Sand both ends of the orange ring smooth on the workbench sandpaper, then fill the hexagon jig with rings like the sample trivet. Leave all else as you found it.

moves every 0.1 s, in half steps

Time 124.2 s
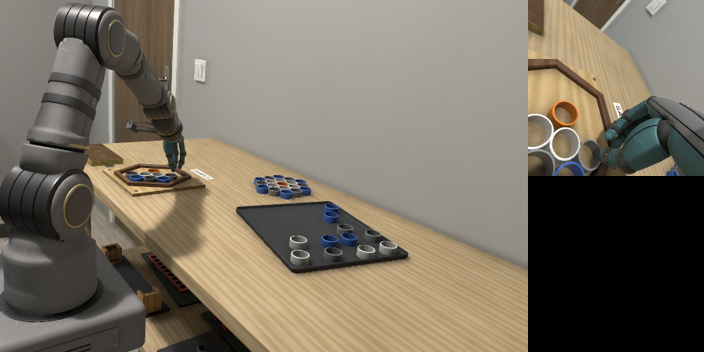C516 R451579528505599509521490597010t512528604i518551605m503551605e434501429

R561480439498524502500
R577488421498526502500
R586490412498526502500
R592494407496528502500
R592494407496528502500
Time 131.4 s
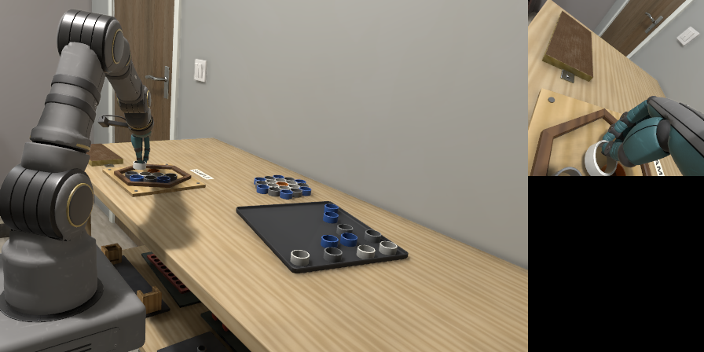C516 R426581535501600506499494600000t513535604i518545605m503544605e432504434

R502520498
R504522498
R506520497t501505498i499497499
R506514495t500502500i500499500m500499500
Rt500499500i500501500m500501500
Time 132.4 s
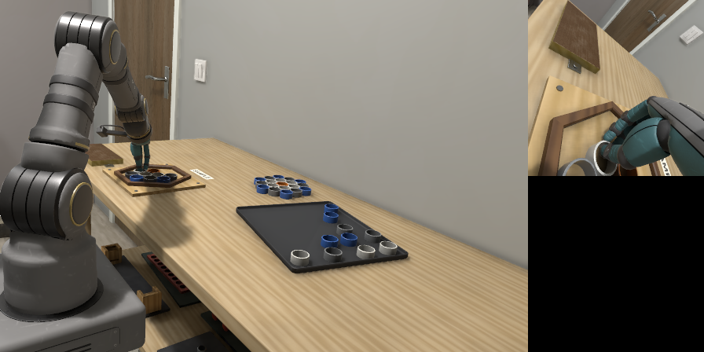C516 R426586535504600507499493600004t512532604i518548605m503548605e431504436

Rt500496500
R502496498
R502484498
R504468498500502500500i500501500
R515460494500506500500
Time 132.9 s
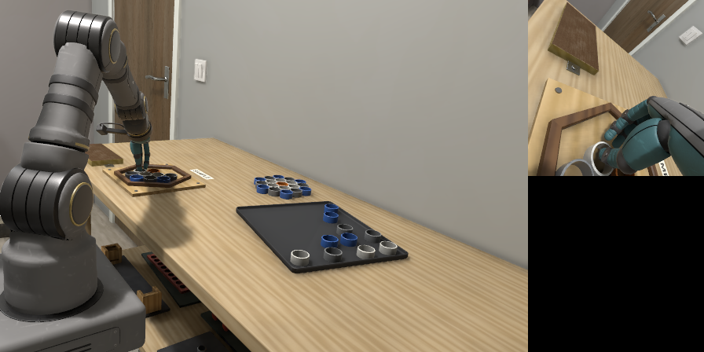C516 R426584534504600507499494600010t512528604i518550605m503551605e431504435

R533462488498512500500t500499500
R562472477498518500500
R585480466498522502500
R608486457500524502500
R621490452500526502500
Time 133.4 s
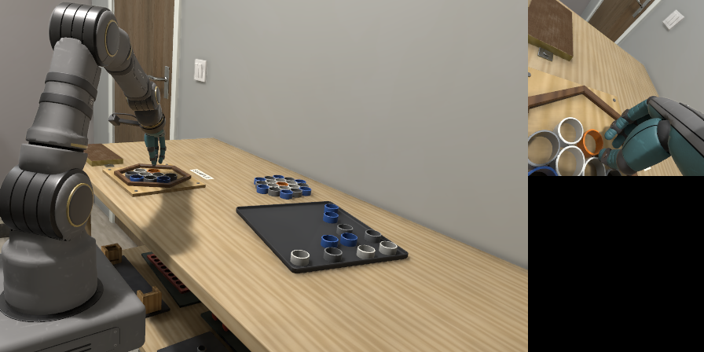C516 R440578529504600505512494599011t512527604i518551605m503551605e433501429

R629494451498526502500
R631494449498526502500
R631496449498524502500
R631496449498524500500
R629500449498524500500
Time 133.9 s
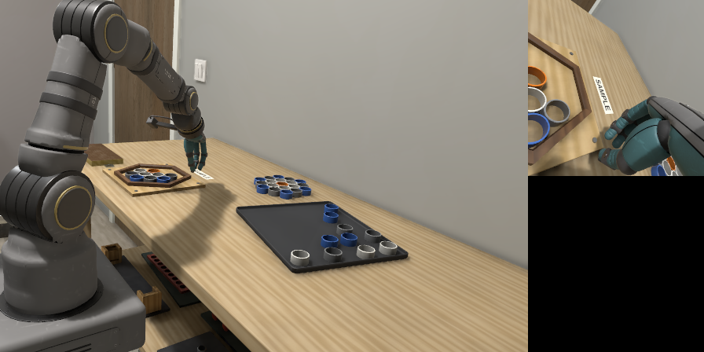C516 R468577518503600504531495595011t512527604i518551605m503551605e438499423

R629500451498524500500
R629502451498524502500
R631502451498524502500
R631502449500526502500
R629504449500526500500
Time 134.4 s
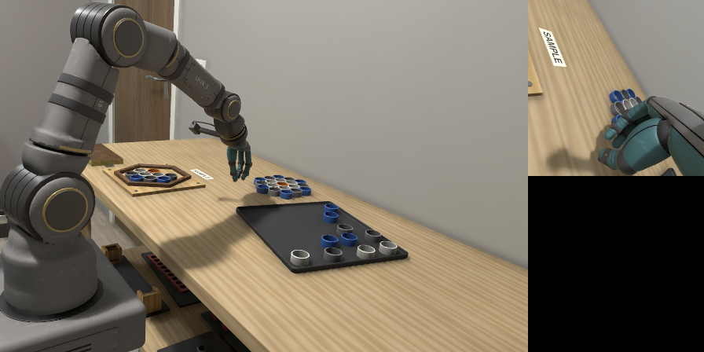C516 R496577508502600502548497588011t512527604i518551605m503551605e445501423

R629506449500524500500
R629508449498524500500
R631508449498524502500
R629508449498526502500
R629510451500526502500
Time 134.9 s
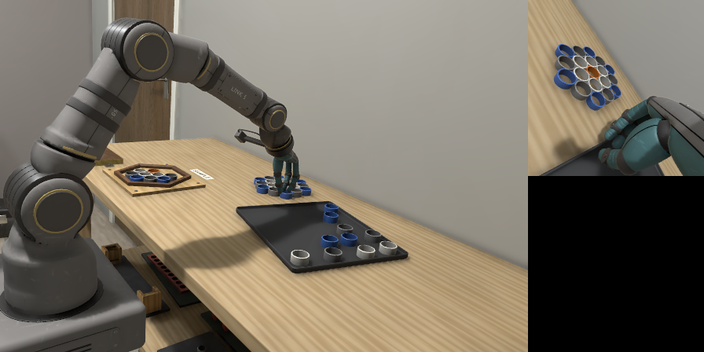C516 R524578497501600501563499577011t512527604i518551605m503551605e455505425

R627512449500524500500
R618512454500524500500
R604512458498524500500
R579510469498522500500
R556510477500516500500
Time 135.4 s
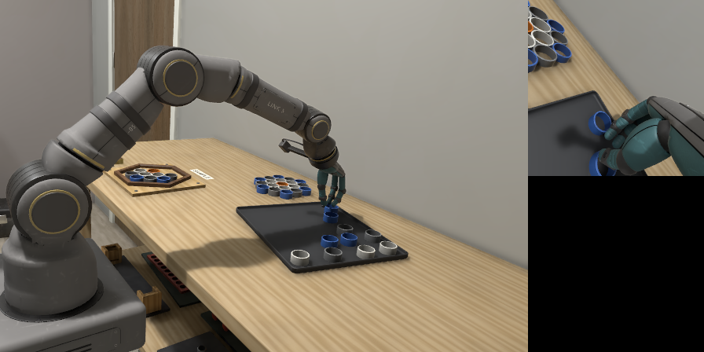C516 R549581487500600500576500565011t512527604i518551605m503551605e467514428

R529506489500510500500
hold
hold
hold
hold
hold
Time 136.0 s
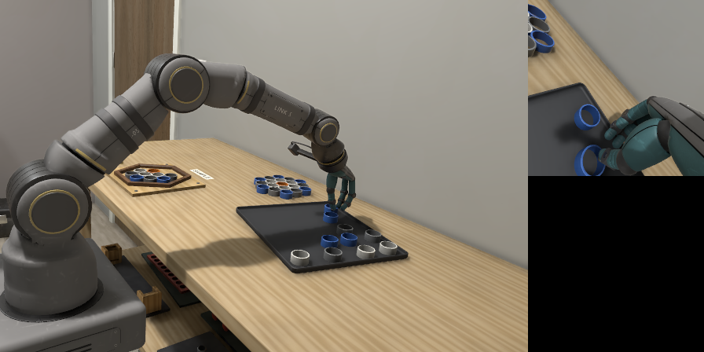C516 R552582486500600500579500561011t512527604i518551605m503551605e468516428

hold
hold
R500500500
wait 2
R498508500
R498514500
R498520500
R500520500t500502500i500499500m500498500
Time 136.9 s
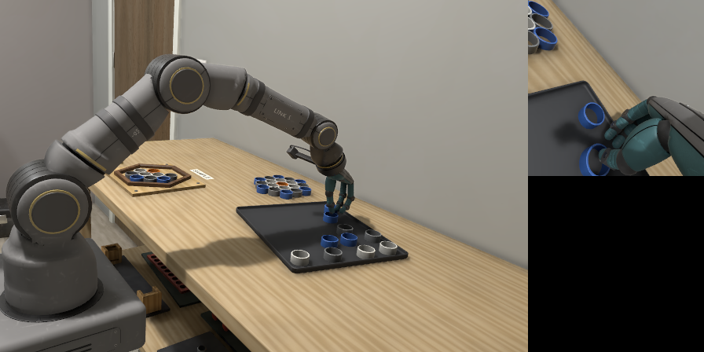C516 R552585486500600500579500561011t512527604i518551605m503551605e468516429

R500518500t500504500i500496500m500495500
R500514500
Rt500504500i500496500m500495500
Rt500504500i500496500m500495500
Rt500504500i500496500
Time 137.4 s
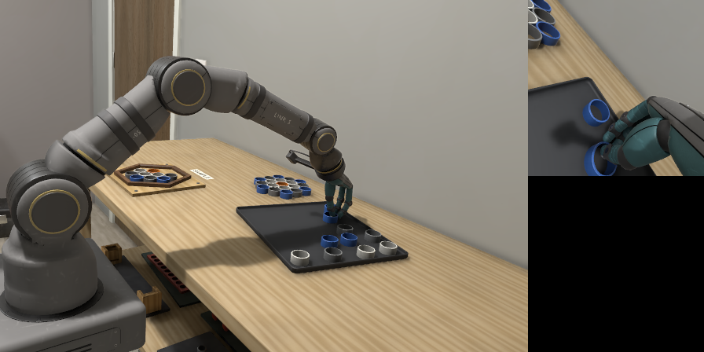C516 R552587486500600500579500561000t512533604i518546605m503544605e469517429

R502496500t500504500i500496500m500497500
R502484500t500501500i499498500m500499500
R498470500t501504498i499498499m500498499
R486460504502496500500t501509496i499495497m500497498
R469462510502492500500
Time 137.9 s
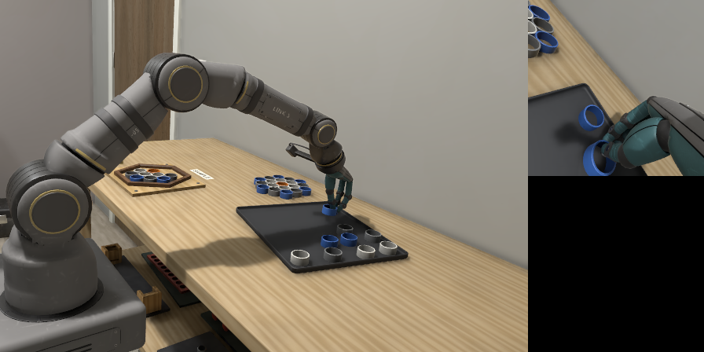C516 R551582487500600500578500562000t513534604i518544605m503542605e468516429

R444470519502488500500t501509497i500495498m501497498
R419480527500486500500
R397486536500484500500
R384488542502484500500t501507498m500497499
R378490544502484500500
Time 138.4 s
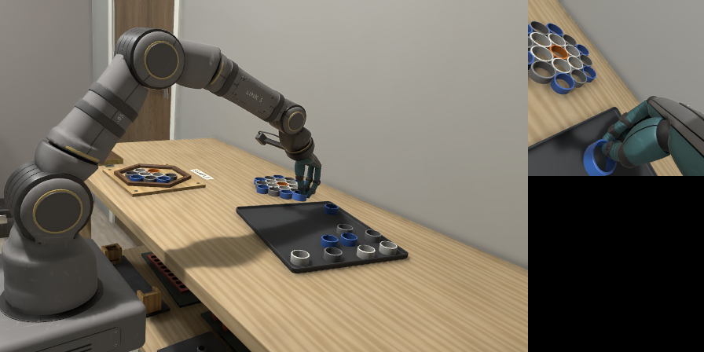C516 R531578494501600502571498570000t513535604i518544605m504543605e458507426

R376492544502484500500
R376494544500484500500
R376494544500486500500
R376494542500486500500
R376494544502484500500
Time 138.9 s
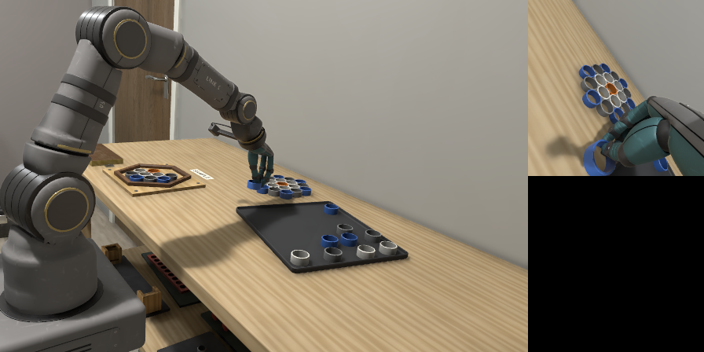C516 R504577504502600502563497578000t513535604i518544605m504542605e445501424

R376496542502484500500
R376498544502484502500
R376500544502486502500
R376500544500486500500
R376500544502484500500
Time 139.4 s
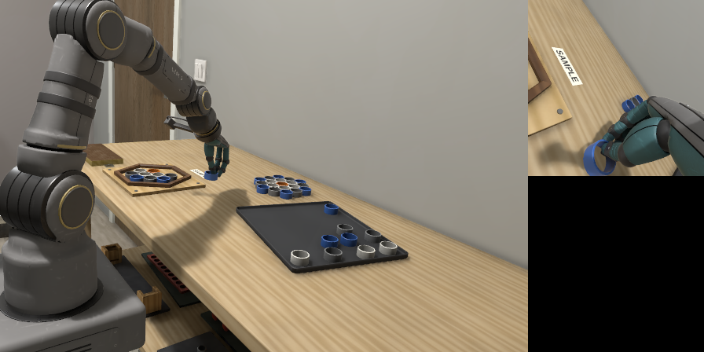C516 R476576513502600504553496584000t513535604i518544605m504542605e436499422

R376502542502484500500
R376504544502484502500
R376504544502484500500
R376504544500484500500
R378506544502484500500
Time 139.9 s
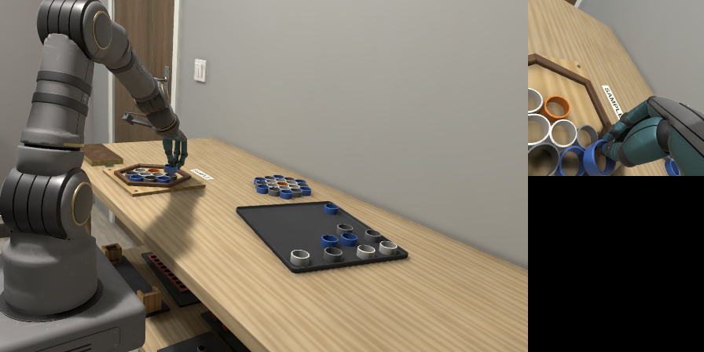C516 R449577523501600505543495590000t513535604i518544605m504542605e430499425

R378506544502486500500
R380508542502486500500
R388508539502486500500
R401508534502484502500
R425508527502486502500
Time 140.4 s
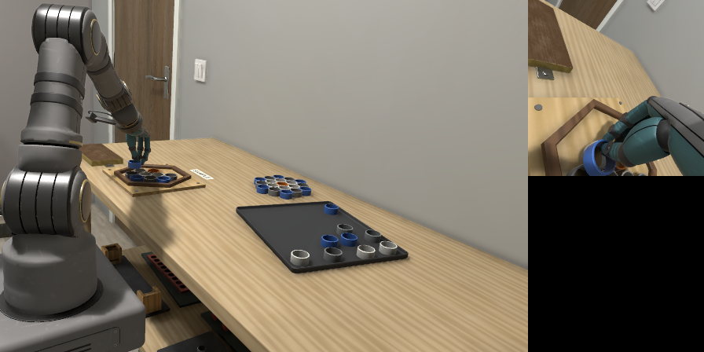C516 R424579532501600506532494594000t513535604i518544605m504542605e424502431

R448506518502490500500
R473504509502494500500
R490502503
hold
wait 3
Rt500508497
